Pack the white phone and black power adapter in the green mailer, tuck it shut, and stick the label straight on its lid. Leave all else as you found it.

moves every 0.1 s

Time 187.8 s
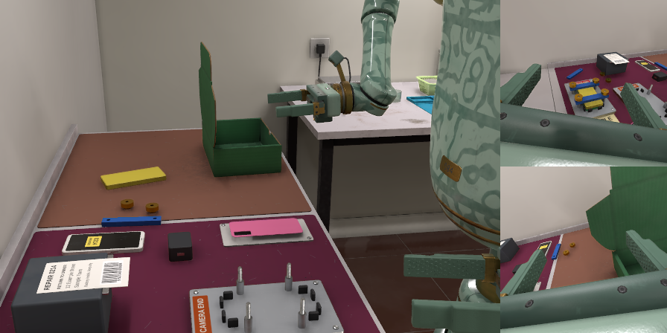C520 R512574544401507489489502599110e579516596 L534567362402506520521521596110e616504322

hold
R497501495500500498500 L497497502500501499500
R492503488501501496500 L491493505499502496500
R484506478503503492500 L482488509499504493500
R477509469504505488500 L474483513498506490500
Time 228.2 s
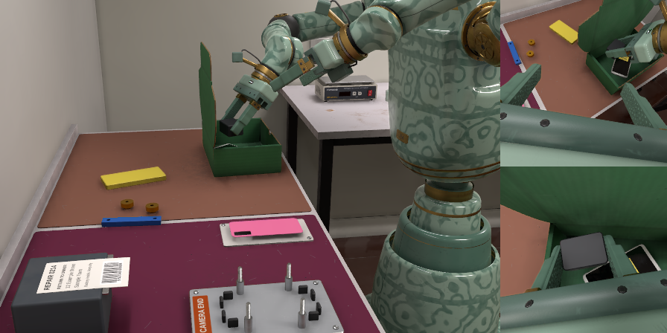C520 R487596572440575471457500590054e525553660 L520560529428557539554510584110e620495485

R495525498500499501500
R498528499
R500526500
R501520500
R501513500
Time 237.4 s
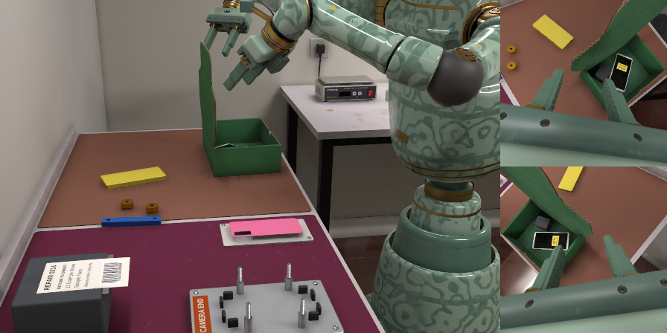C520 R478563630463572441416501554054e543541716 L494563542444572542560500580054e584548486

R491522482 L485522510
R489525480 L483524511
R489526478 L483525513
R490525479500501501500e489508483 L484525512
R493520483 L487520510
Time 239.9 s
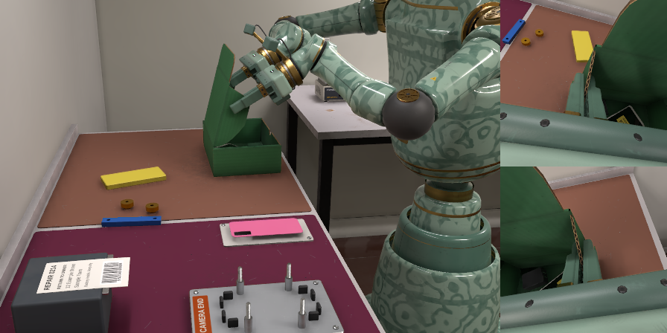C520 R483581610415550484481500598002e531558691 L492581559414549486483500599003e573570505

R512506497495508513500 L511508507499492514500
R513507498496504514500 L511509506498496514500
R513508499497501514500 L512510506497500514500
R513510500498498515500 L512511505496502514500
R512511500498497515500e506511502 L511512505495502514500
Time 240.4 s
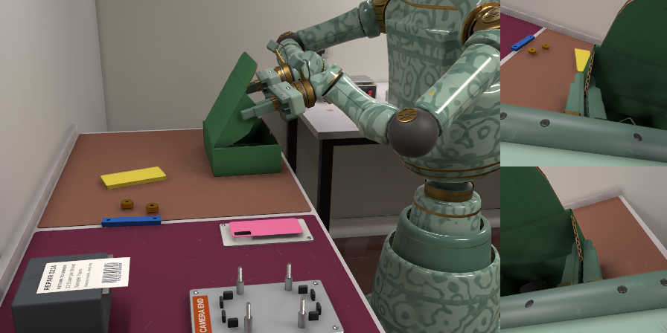C520 R488585611403524489490504599003e533569688 L497585560405523478476496597003e577579507

R511511500499497514500e505510501 L510512505495502514500
R510511500499498513500e505510499 L509512505495503513500
R509509499499498511500 L508510504496503510500
R508507499500498508500 L506508504497502506500
L503505504498501503500
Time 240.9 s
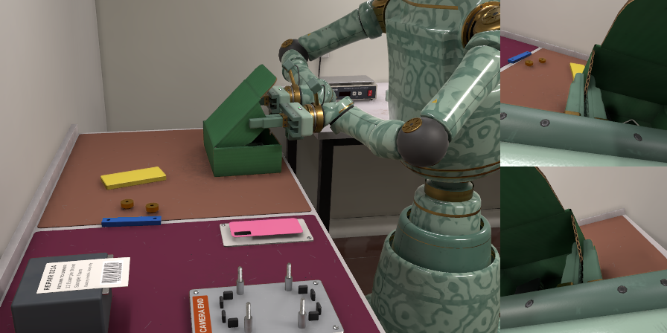C520 R492590611401501487487503599002e536574688 L501589561402500479479496598003e581583506

hold
hold
L501501503498501498511
hold
hold
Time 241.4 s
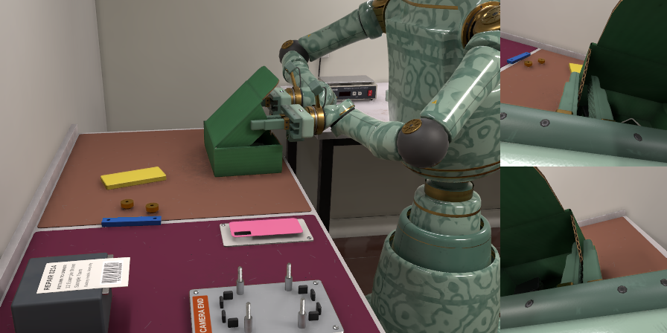C520 R492590611401500486486503599002e536574688 L501590562402500480480497598014e581583506

R502501498500499500500
L500501500500500500504
L502500500
R501500499 L506500501
L517499504
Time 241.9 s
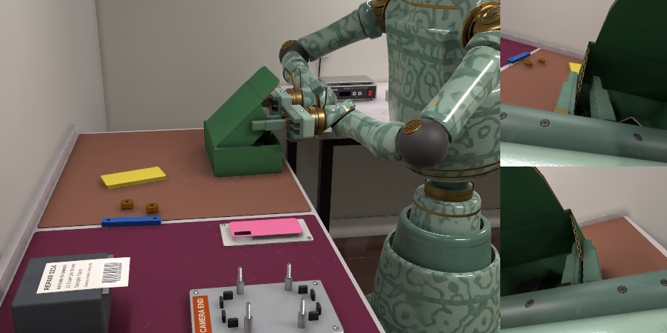C520 R492590611401500486486503599002e536574688 L502590562402500480480498598018e582583506

L527498505501500500500
L530491503507500498500e511508496
L526482499513500496505
L517477496516500495500
L510475494518500494500
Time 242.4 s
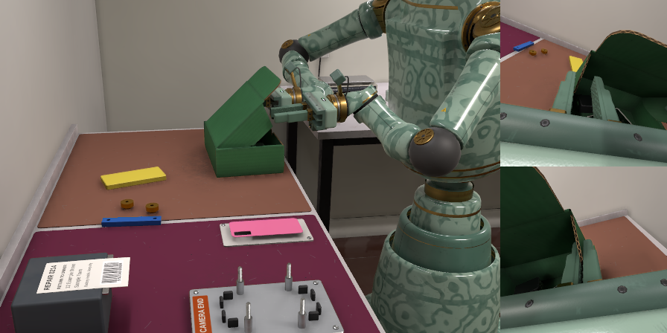C520 R492590611401500485485503599002e536574688 L514584563402508481480484597023e587587504

L506475493519500494500
L506475494518500494505
L505476495518500494500
L504476496518500494500
L503475498518500495500
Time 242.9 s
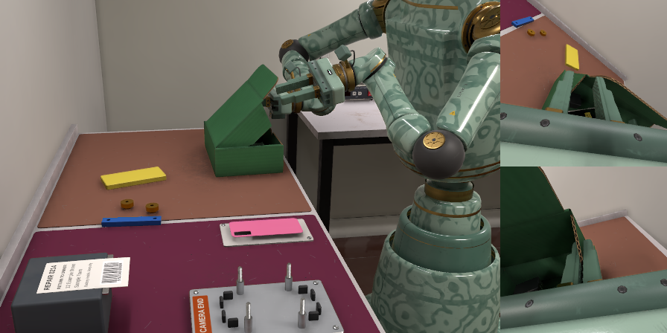C520 R492590611401500485485503599002e536574688 L517572560404525487477455586028e588588504

L502477501518500495505e491502511
L500480504518500495500e488502515
L497480506518500494500e486502519
L496481509518500494500e484502523
L495482511518500494508
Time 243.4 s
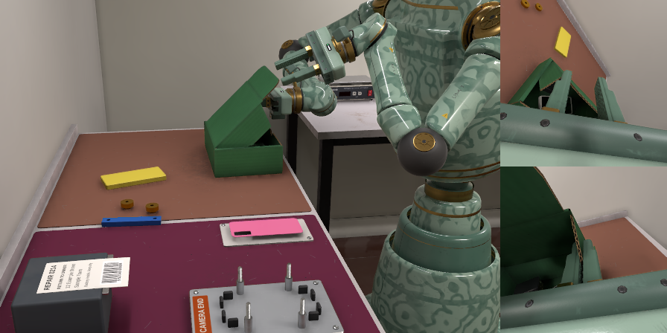C520 R492590611401499485485502599002e536574688 L517561562407538498471433568033e582589512

L494484513518500494500
L494484513518500495500
L493485514518500495500
L491487515518500494500
L488490516518500494500
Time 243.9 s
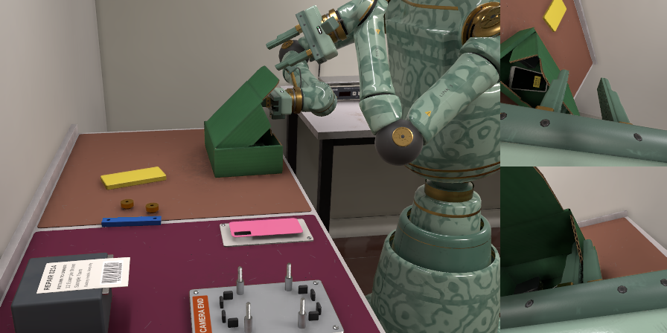C520 R492590611401499485485502599002e536574688 L513553568412546512462418543041e574588524

L486494517518500494500
L484498518518500494500
L482500520518500494500
L480503521518500495500e498504519
L479504522518500495500e499505520
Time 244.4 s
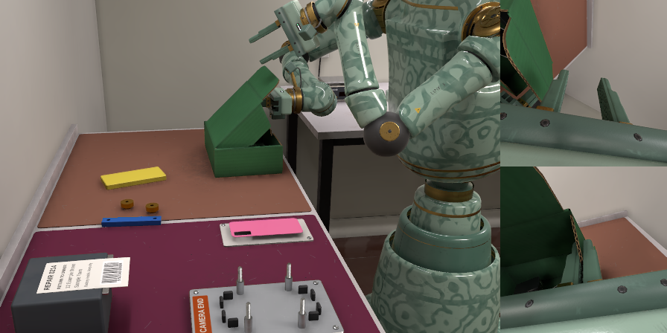C520 R492590611401499485485502599002e536574688 L504552578418550528453413515041e570587533

L479506522518500495500
L481506521517500495500
L491509518514500496500
L502512514510500497500
L513514509
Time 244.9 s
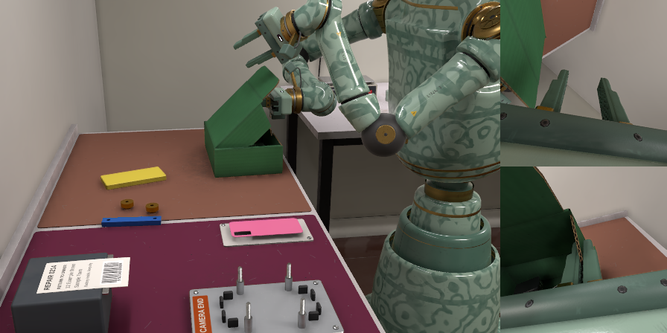C520 R492590611401499485485502599002e536574688 L497557588422547541445417492041e572591540

L519515506501500499500
L518516504500498496500
L515517503499497493500e507508508
L510517502498497491500e504505510
L507517502498497491500
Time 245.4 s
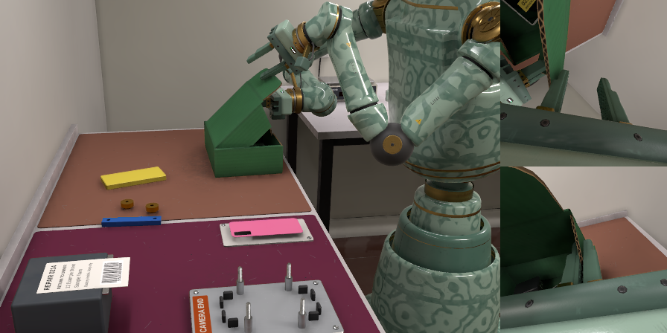C520 R493590611401499485485502599002e536574688 L505565590425554539439422490040e577596543

L503519501498496491500
L499520500498496491500
L496521499498497491500
L494519498498497493500
L495513498
